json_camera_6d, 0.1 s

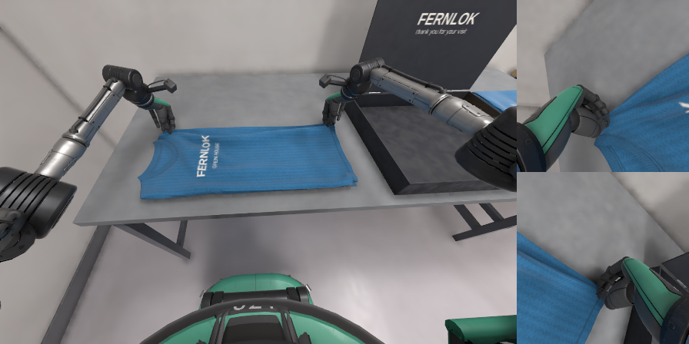R 268 -188 663, 1 76 65, -6 -65 76, 1, tips 16 43 122, 21 58 124, 4 59 124, -12 58 122, -28 60 109. L -328 -156 638, 1 76 65, 7 65 -76, 2, tips 16 -41 122, 21 -58 125, 4 -59 125, -13 -58 122, -28 -60 110. Base. Camera 460, 1 -58 -81
{"right": {"position": [0.268, -0.188, 0.663], "rotation": [-0.998, 0.044, -0.041, -0.060, -0.650, 0.757], "gripper": 0.001, "thumb": [0.016, 0.043, 0.122], "index": [0.021, 0.058, 0.124], "middle": [0.004, 0.059, 0.124], "ring": [-0.012, 0.058, 0.122], "little": [-0.028, 0.060, 0.109]}, "left": {"position": [-0.328, -0.156, 0.638], "rotation": [0.997, -0.055, 0.047, 0.071, 0.647, -0.759], "gripper": 0.002, "thumb": [0.016, -0.041, 0.122], "index": [0.021, -0.058, 0.125], "middle": [0.004, -0.059, 0.125], "ring": [-0.013, -0.058, 0.122], "little": [-0.028, -0.060, 0.110]}, "base": [0.000, 0.000, 0.000]}

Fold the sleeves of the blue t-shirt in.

{"right": {"position": [0.269, -0.188, 0.663], "rotation": [-0.998, 0.044, -0.041, -0.060, -0.650, 0.757], "gripper": 0.024, "thumb": [0.015, 0.027, 0.125], "index": [0.021, 0.066, 0.125], "middle": [0.004, 0.066, 0.125], "ring": [-0.012, 0.065, 0.121], "little": [-0.028, 0.067, 0.109]}, "left": {"position": [-0.328, -0.156, 0.638], "rotation": [0.997, -0.055, 0.047, 0.071, 0.647, -0.759], "gripper": 0.025, "thumb": [0.015, -0.026, 0.124], "index": [0.021, -0.066, 0.125], "middle": [0.004, -0.066, 0.125], "ring": [-0.013, -0.065, 0.122], "little": [-0.027, -0.067, 0.109]}, "base": [0.000, 0.000, 0.000]}
